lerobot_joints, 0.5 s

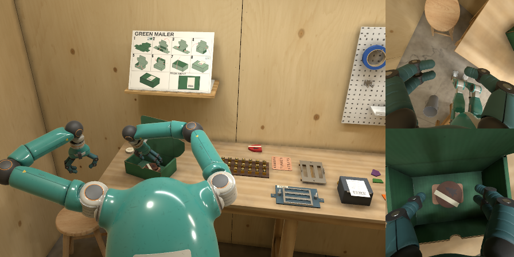R joints 135 22 -91 71 -95 96 24, 578 40 889, 33 -34 -88, -62 -78 6, 94, tips 0 -56 146, 12 55 146, -12 55 147. L joints 140 106 -91 125 -77 90 -28, 436 340 960, 19 4 -98, 25 -97 1, 51, tips 0 35 132, 12 -33 132, -12 -33 132. Torso joints 347. Base. Camera -920 -23 1863, 88 -9 -47, -11 -99 -2
{"right_j1.pos": 135.2, "right_j2.pos": 21.7, "right_j3.pos": -90.5, "right_j4.pos": 71.3, "right_j5.pos": -94.8, "right_j6.pos": 96.3, "right_j7.pos": 23.9, "right_grip.pos": 75, "right_thumb_x.pos": 0.0, "right_thumb_y.pos": -56.1, "right_thumb_z.pos": 145.5, "right_index_x.pos": 11.5, "right_index_y.pos": 55.2, "right_index_z.pos": 146.5, "right_middle_x.pos": -11.5, "right_middle_y.pos": 55.0, "right_middle_z.pos": 147.1, "left_j1.pos": 140.4, "left_j2.pos": 106.2, "left_j3.pos": -91.0, "left_j4.pos": 124.7, "left_j5.pos": -76.7, "left_j6.pos": 89.9, "left_j7.pos": -28.2, "left_grip.pos": 40, "left_thumb_x.pos": 0.0, "left_thumb_y.pos": 34.6, "left_thumb_z.pos": 131.7, "left_index_x.pos": 11.5, "left_index_y.pos": -33.1, "left_index_z.pos": 132.2, "left_middle_x.pos": -11.5, "left_middle_y.pos": -33.0, "left_middle_z.pos": 132.4, "t1.pos": 347.4, "forward.pos": 0.0, "left.pos": 0.0, "turn_left.pos": 0.0}

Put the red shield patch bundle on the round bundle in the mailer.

{"right_j1.pos": 143.4, "right_j2.pos": 35.5, "right_j3.pos": -90.1, "right_j4.pos": 96.4, "right_j5.pos": -85.5, "right_j6.pos": 99.3, "right_j7.pos": 35.2, "right_grip.pos": 75, "right_thumb_x.pos": 0.0, "right_thumb_y.pos": -56.8, "right_thumb_z.pos": 145.4, "right_index_x.pos": 11.5, "right_index_y.pos": 55.2, "right_index_z.pos": 146.3, "right_middle_x.pos": -11.5, "right_middle_y.pos": 55.4, "right_middle_z.pos": 147.0, "left_j1.pos": 140.4, "left_j2.pos": 106.2, "left_j3.pos": -91.0, "left_j4.pos": 124.7, "left_j5.pos": -76.8, "left_j6.pos": 89.8, "left_j7.pos": -28.1, "left_grip.pos": 40, "left_thumb_x.pos": 0.0, "left_thumb_y.pos": 34.4, "left_thumb_z.pos": 131.6, "left_index_x.pos": 11.5, "left_index_y.pos": -33.3, "left_index_z.pos": 132.2, "left_middle_x.pos": -11.5, "left_middle_y.pos": -32.9, "left_middle_z.pos": 132.5, "t1.pos": 347.5, "forward.pos": 0.0, "left.pos": 0.1, "turn_left.pos": 0.0}
